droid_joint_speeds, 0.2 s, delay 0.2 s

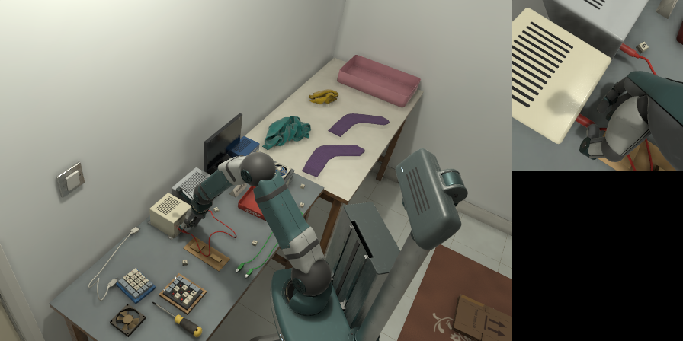R joints 59 42 106 19 85, 370 -446 46, 58 19 -79, -58 -58 -57, 12, tips 17 28 106, 17 66 108, 6 43 74. Torso joints 617. Base. Camera 492 653 1388, -24 -70 -68, -97 23 10

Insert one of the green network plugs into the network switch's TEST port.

[0.08, -0.58, 0.78, -0.71, -0.46, 0.87, 0.000, 0.000, 0.000, 0.000, 0.000, 0.000, 0.000, 0.000, 0.000, 0.000, 0.000, 0.000, 0.00]
